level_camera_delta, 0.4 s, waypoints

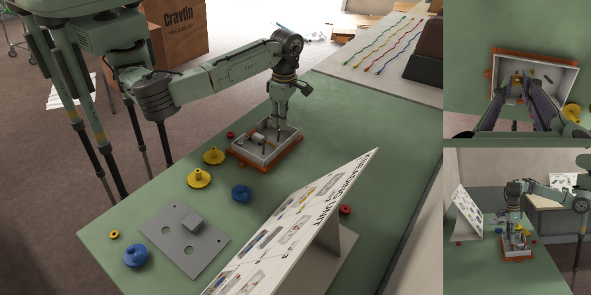R 173 531 724, 6 100 -2, -55 1 -83, 19. Base. Camera 622, -2 66 75, 100 3 0

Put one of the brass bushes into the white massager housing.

R500511506502498506492 B500500500
